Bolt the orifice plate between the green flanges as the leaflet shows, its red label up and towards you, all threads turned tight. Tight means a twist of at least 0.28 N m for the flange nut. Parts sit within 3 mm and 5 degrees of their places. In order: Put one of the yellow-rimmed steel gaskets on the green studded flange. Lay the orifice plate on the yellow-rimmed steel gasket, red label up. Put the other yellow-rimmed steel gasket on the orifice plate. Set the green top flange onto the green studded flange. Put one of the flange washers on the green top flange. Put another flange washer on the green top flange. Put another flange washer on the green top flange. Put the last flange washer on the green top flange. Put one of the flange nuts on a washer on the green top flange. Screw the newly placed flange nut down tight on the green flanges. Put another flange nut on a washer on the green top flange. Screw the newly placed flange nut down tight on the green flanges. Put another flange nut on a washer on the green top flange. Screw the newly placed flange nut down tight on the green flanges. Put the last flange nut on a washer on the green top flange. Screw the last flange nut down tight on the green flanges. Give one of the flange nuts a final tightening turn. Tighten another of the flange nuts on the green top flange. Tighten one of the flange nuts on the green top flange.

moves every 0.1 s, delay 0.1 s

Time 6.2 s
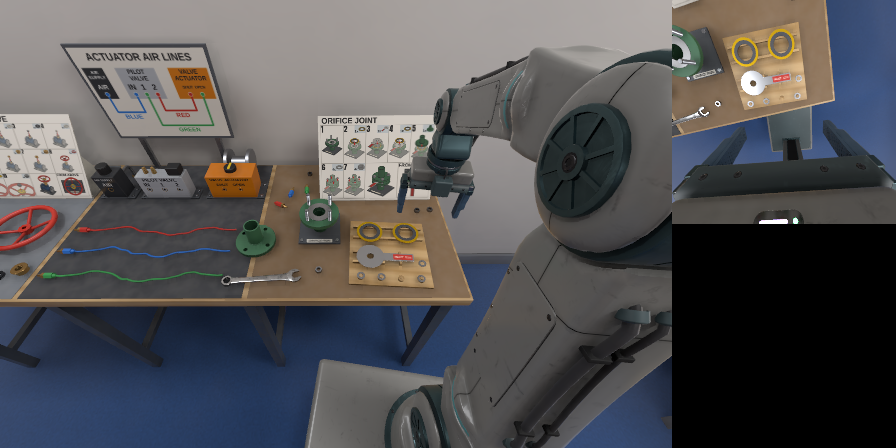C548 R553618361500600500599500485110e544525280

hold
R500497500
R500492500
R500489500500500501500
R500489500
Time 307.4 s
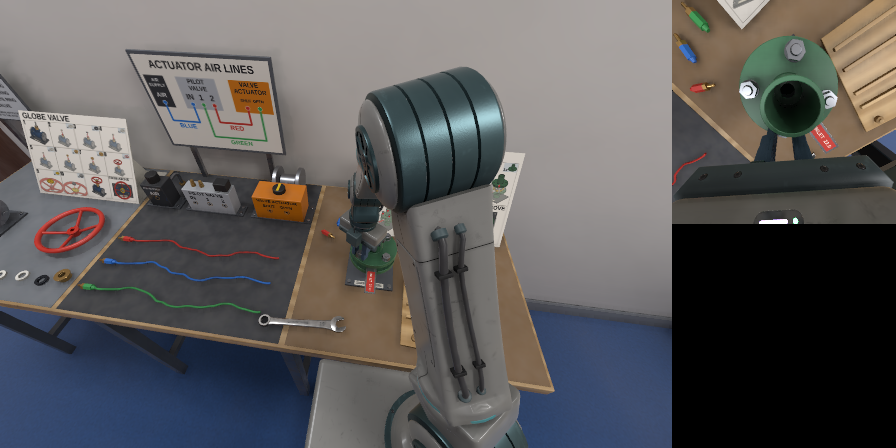C548 R518660362501600500575499434020e519536303

R501500500500500500507
hold
hold
hold
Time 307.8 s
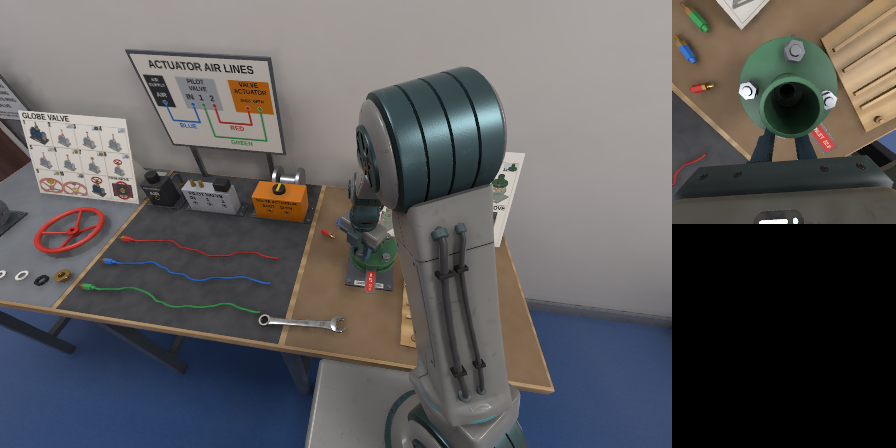C548 R519660362500600500575499434027e520536303

hold
R499490499
R497480498
R492470493
R486466488
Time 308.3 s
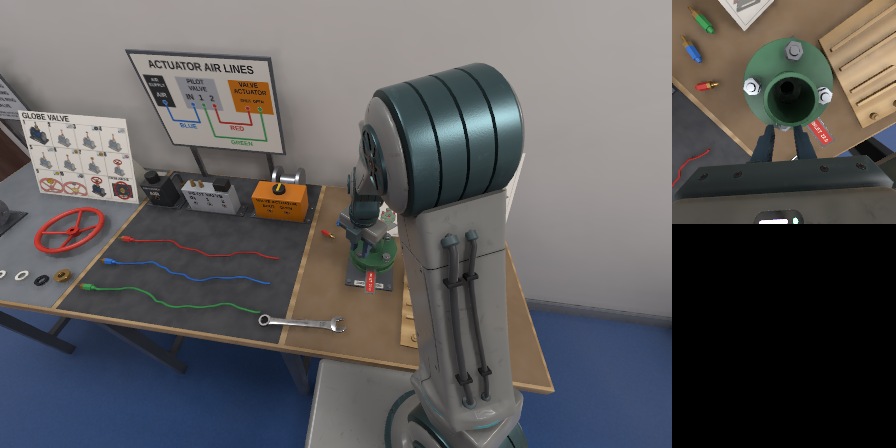C548 R518655362500600500575500434027e520534300

R480464482
R477464478500500500521
R475465476
R474467476500500500539
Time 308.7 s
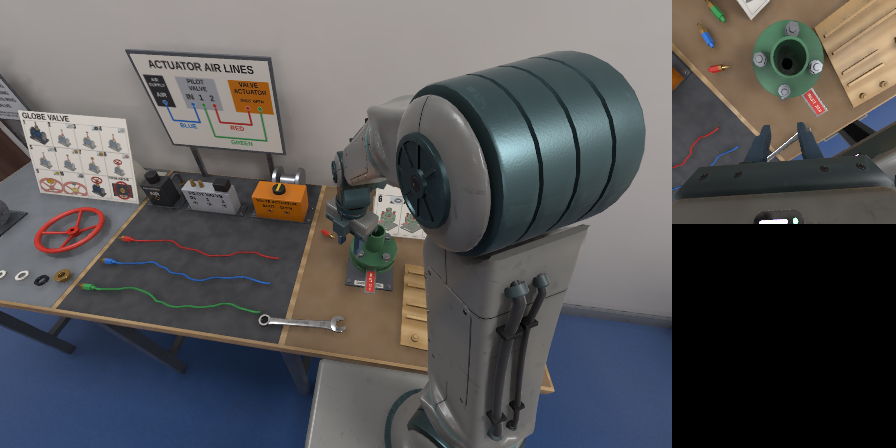C548 R509639354500600500575500434048e525528287

R474470477
R476474479499500500514
R482480483
R487486488
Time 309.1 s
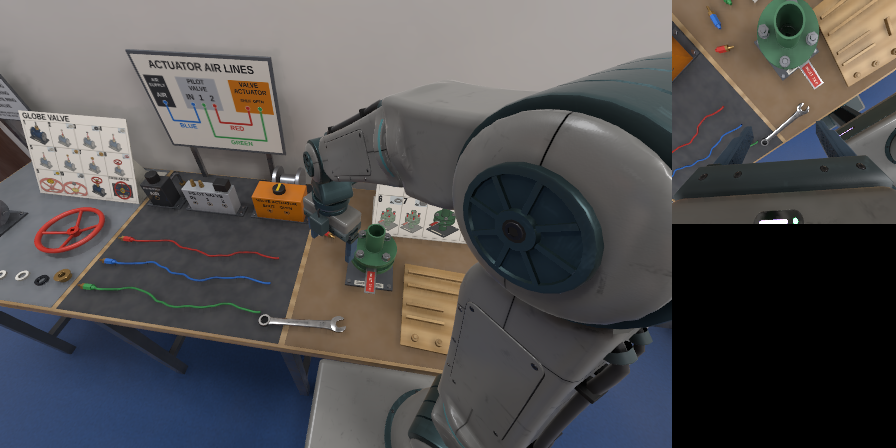C548 R499627345500600500575500434090e531525276

R493493494
hold
R499500500
R500500500
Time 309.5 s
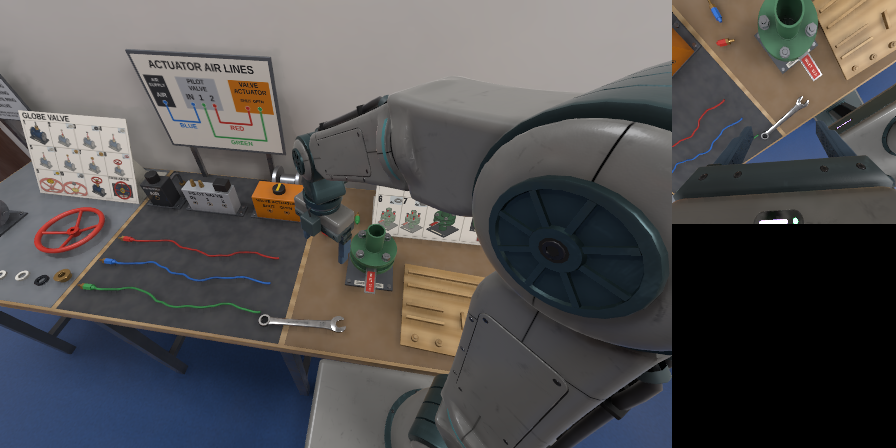C548 R496625343500600500575499434090e533524274

hold
hold
hold
hold
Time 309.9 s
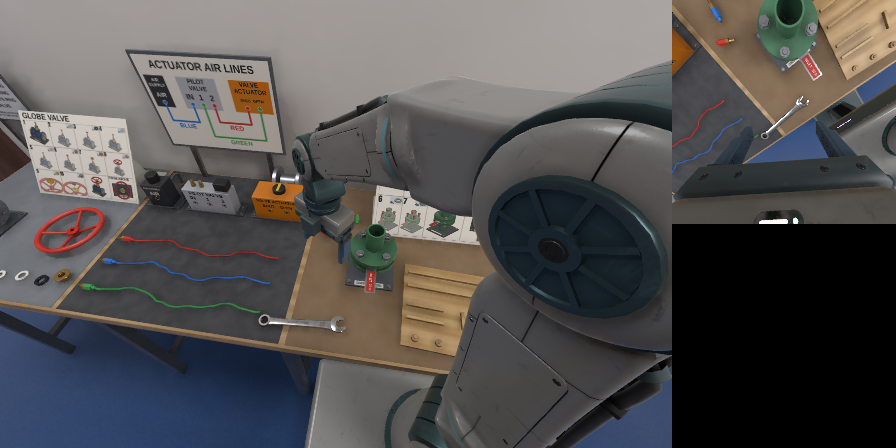C548 R496625342500600500575499434090e533524274

hold
hold
hold
hold
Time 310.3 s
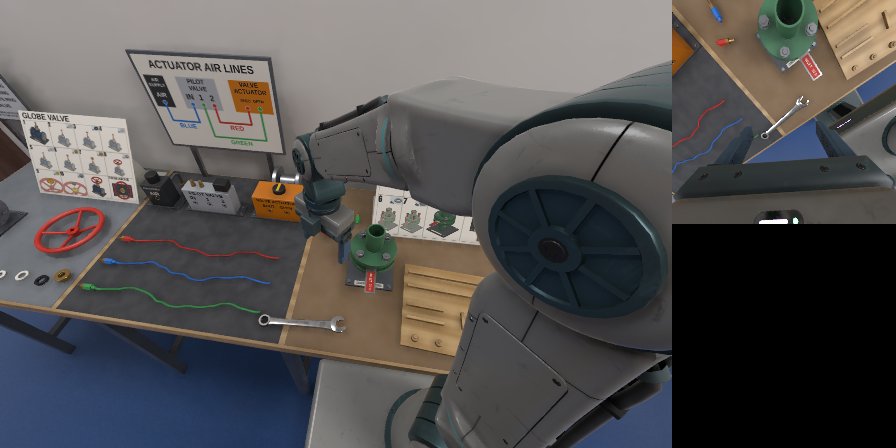C548 R496625342500600500575500434090e533524274

done
